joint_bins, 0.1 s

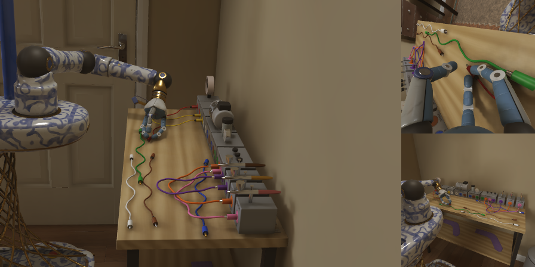R joints -75 98 -82 91 49 83 -85, 460 80 24, -19 -75 -64, 17 61 -77, 23, tips 0 -32 147, 12 7 147, -12 7 147. Torso joints 531. Base. Camera 421 -1585 660, 13 93 -35, 99 -11 6

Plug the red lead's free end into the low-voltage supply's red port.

128 129 128 128 127 123 125 41 128 128 128 128 128 128 128 128 128 128 128 128 128
